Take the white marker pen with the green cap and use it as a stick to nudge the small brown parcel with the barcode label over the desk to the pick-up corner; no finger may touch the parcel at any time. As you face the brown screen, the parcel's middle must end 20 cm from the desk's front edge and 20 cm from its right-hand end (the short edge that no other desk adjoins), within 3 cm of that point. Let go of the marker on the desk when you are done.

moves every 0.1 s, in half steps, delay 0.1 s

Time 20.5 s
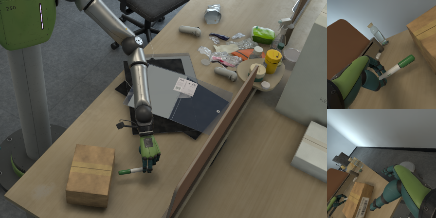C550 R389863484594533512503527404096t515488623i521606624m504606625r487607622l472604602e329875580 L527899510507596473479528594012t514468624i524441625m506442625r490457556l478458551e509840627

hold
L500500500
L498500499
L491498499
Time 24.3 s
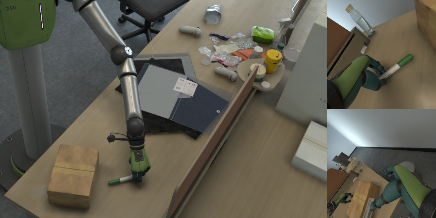C550 R389863484594533512503527404096t515488623i521606624m504606625r487607622l472604602e329875580 L517911507500600500476500597012t515468625i523440626m506442625r490457556l478458551e497840611

L500508500
L500500500
hold
hold
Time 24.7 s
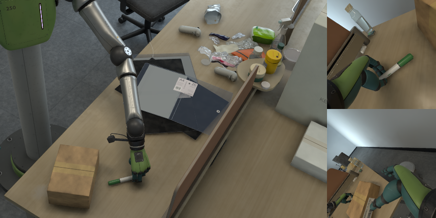C550 R389863484594533512503527404096t515488623i521606624m504606625r487607622l472604602e329875580 L517911507500600500476500597012t515468625i523441626m506442625r490457556l478458551e497841611

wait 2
Lt500482494
Lt500489497i500505499m500505498
Lt500498500i500501500m500501500
Lt500501500i500499500m500499500
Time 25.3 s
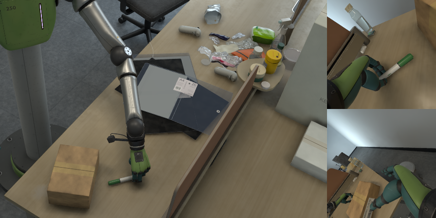C550 R389863484594533512503527404096t515488623i521606624m504606625r487607622l472604602e329875580 L517911507500600500476500597012t515468625i524440626m506442625r490457556l478458551e497841611

Lt500501500i499498500m500499500
Lt500501500i500498500m500498500
Lt500502500i500497500m500497500
Lt500507500i500493500m500492500r500502502l501501502
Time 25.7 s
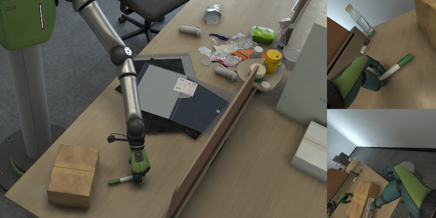C550 R389863484594533512503527404096t515488623i521606624m504606625r487607622l472604602e329875580 L517911507500600500476500597017t515470625i523438626m506440626r490457556l478458551e497841611

Lt500511499i500491500m500490500r500503504l500501503
Lt500510499i500492500r500502506l501503506
Lt500503500l500501503
Lt500498500i501497499
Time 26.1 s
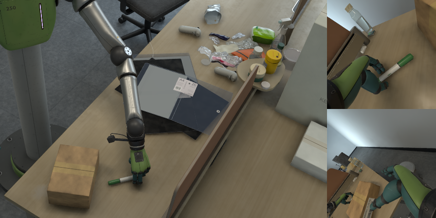C550 R389863484594533512503527404096t515488623i521606624m504606625r487607622l472604602e329875580 L517911507500600500476500597036t515481624i523429626m506430626r490460561l478460555e497841611

Li501498499m501499500r500500502l500500502
L499492502i501499500r500500502
L498472503497500498500i500501500r500500502
L500448507492500495500t500505500i500496500m500494499r500500502l501500502
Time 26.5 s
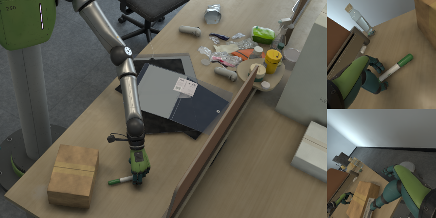C550 R389863484594533512503527404096t515488623i521606624m504606625r487607622l472604602e329875580 L517910507501600500476501597035t515478624i524427625m507429626r490460564l478460557e498840613

L502428515487500494500t500511500i500490500m500489500r500500502
L500420526484500492500t500515500i500485500m500485500
L499420542482500491500t500513500i500488500m500488500
L500428552480500490500
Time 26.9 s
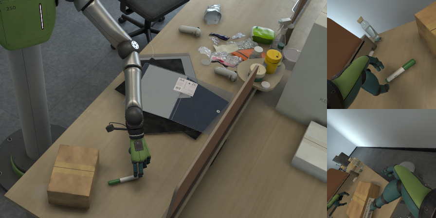C550 R389863484594533512503527404096t515488623i521606624m504606625r487607622l472604602e329875580 L517894511507599489476513596061t515490624i524415625m507415625r490460566l479460559e508840627

L502438556480500490500
L500450552482500491500
L499462542485500493500
L499476528490500494500
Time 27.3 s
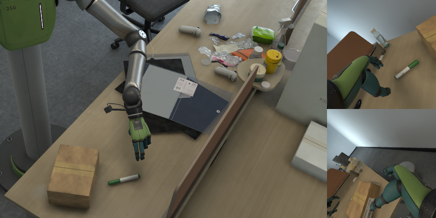C550 R389863484594533512503527404096t515488623i521606624m504606625r487607622l472604602e329875580 L517881522514596475477528593070t515496624i524411625m507411625r490460566l479460559e514841643

L500488512
hold
hold
hold
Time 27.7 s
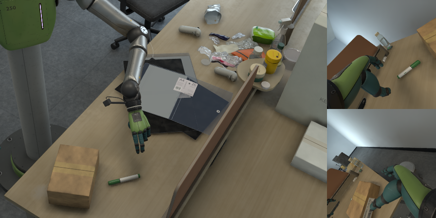C550 R389863484594533512503527404096t515488623i521606624m504606625r487607622l472604602e329875580 L517878524517595472478531592070t515496624i524411625m507411625r490460566l479460559e514841645

hold
hold
hold
hold
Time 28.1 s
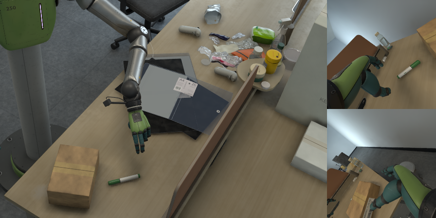C550 R389863484594533512503527404096t515488623i521606624m504606625r487607622l472604602e329875580 L517878524516595472478531592070t515496624i524411625m507411625r490460566l479460559e514841645

hold
hold
hold
hold
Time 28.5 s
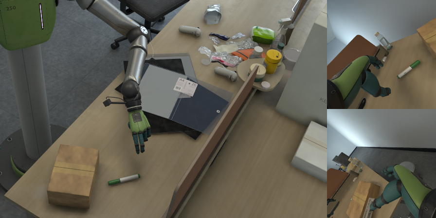C550 R389863484594533512503527404096t515488623i521606624m504606625r487607622l472604602e329875580 L517878524516595472478531592070t515496624i524411625m507411625r490460566l479460559e514841645

done
